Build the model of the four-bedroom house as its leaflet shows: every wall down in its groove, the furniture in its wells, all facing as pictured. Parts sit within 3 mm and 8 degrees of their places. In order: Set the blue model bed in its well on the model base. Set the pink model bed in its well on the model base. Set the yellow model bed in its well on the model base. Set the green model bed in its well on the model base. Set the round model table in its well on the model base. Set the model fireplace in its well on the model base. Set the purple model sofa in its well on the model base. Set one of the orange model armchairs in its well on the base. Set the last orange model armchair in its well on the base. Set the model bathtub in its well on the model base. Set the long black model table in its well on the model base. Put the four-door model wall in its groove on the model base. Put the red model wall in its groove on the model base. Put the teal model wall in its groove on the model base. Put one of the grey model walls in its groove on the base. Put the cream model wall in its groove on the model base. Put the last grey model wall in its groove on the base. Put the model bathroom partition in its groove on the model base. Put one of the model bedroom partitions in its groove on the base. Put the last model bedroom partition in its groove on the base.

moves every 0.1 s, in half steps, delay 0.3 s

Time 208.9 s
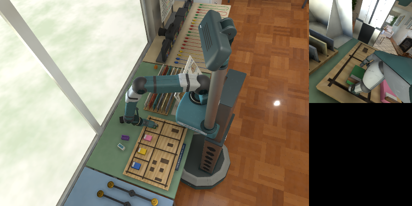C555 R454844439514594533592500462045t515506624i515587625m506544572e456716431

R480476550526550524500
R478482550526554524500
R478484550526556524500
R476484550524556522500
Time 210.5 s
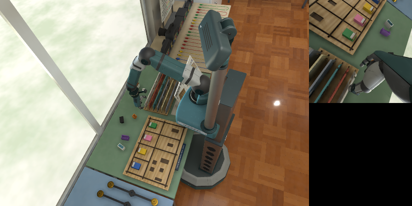C555 R439828482539579548458561433045t515506624i515587625m506544574e468692462

R488500562506558524500
R492504562506560526500
R494508562504558526500
R498510564504558528500
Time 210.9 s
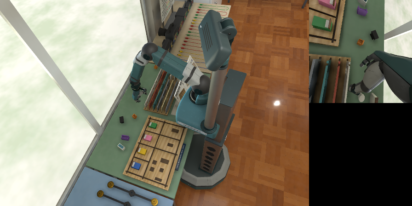C555 R437828495544583534424554464045t515506624i515587625m506544574e472691469

R500512564504558530500
R500514562502556530500
R502514562500556530500
R502514564500556532500
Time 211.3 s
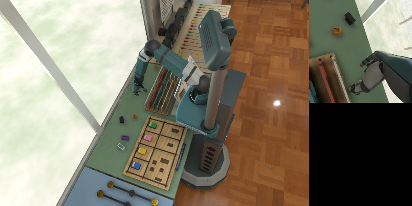C555 R435830507538591518408538504045t515506624i515587625m506544574e476692476

R504514564500554534500
R504514560500550534500
R504518552500542530500
R502524538500530524500
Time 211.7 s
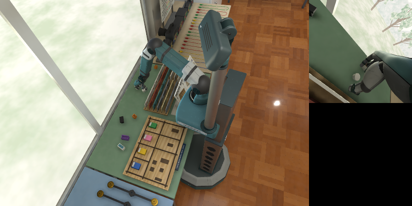C555 R435833520521598505411517543045t515506624i515587625m506544574e479696484

R502532520500516514500
R502528508
hold
R502504502500500500500
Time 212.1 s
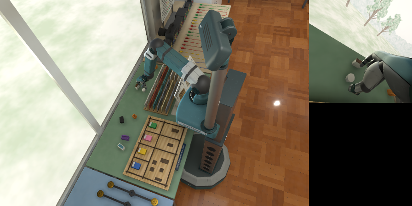C555 R434837530502600501425501566045t515506624i515587625m506544574e481702490

hold
R500500500
hold
hold
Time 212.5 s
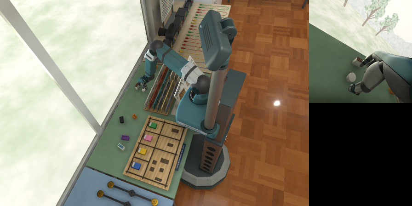C555 R434840530501600501426500567045t515506624i515587625m506544574e481705491

hold
R502520500t500512500i500488500
R502540500
R502542500t500512500i500488500
R500534500t500502500i500497500
R502520500t501511498i501488498m500500498
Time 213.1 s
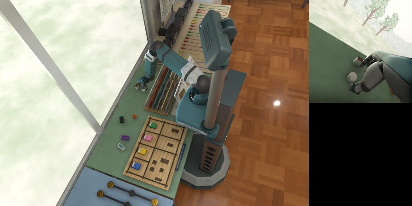C555 R435843530501600501426500567037t515511624i515582625m506544574e480707491

Rt500502500i500498500m499500500
Ri500498500m500500501
Ri499504501m500500501
Rt500503500i499497500
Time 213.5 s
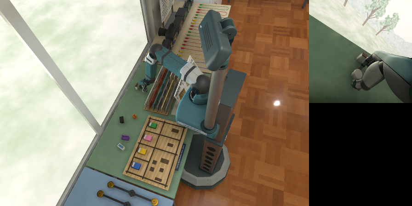C555 R435849530502600501426500567021t516521624i516570625m506544573e479713493

Rt500504500
Rt500505500i500495500
Rt500504500i500496500
Rt500504500i500496500
Rt500499500i500499500
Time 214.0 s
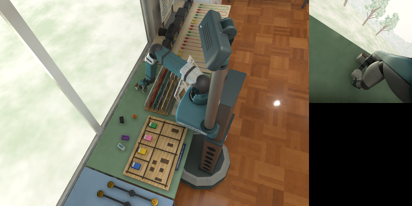C555 R435849530501600501426500567019t515523624i515570625m506544574e479713493

Rt500506499i501493498m500500499
Rt501513497i502486496m500500497
Rt501518495i502483495
Rm500500497
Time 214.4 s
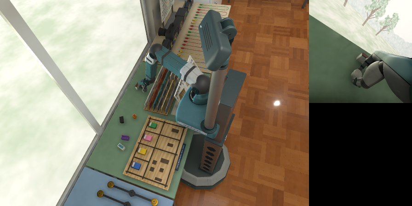C555 R435849530501600501426500567016t515525624i515567626m506543574e479713493

Rt502518495i503483495m500500497
Ri503483495m500500497
Rm500500497
R500496500m500500497
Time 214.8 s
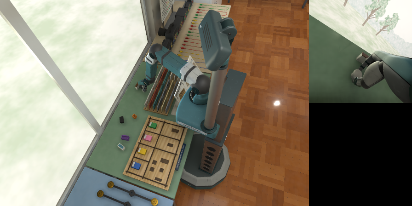C555 R435849530501600501426500567013t515527624i515565625m506544571e479713493

R500474500
R498452494m500500497
R496444472500496500500
R492450446500490500500
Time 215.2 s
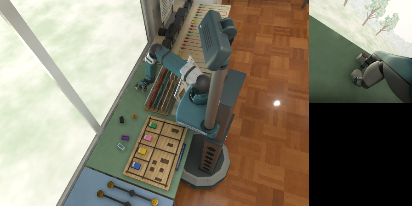C555 R435848530501600501426500567013t515527624i516565625m506544567e479713493

R488462414500484500500m500501498
R484472388500480500500
R482478372500476500500
R482482368498474500500
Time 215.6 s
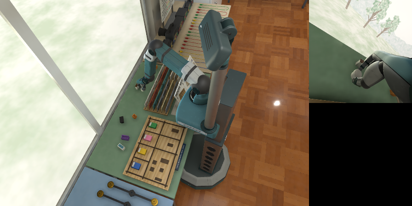C555 R434837522501600502423500563013t515527624i516565625m506544565e480702489

R486484366498474500500
R490486366498472500500
R496488364498472500500
R500488362498470500500
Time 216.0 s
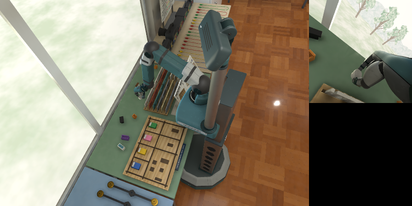C555 R430832496501600502413499549014t515527624i516565625m506545563e474695476

R504490362498470500500
R508492362498468500500
R514494362498468500500
R518496362498466500500
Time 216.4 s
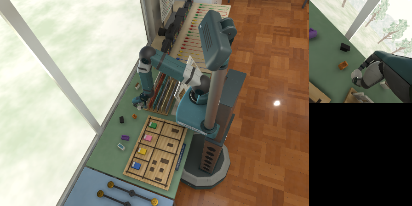C555 R430829468500600502404499529014t515527624i516565625m506545563e469690461

R522500362498466500500
R526502364498466500500
R532504364498464500500
R536506364498464498500
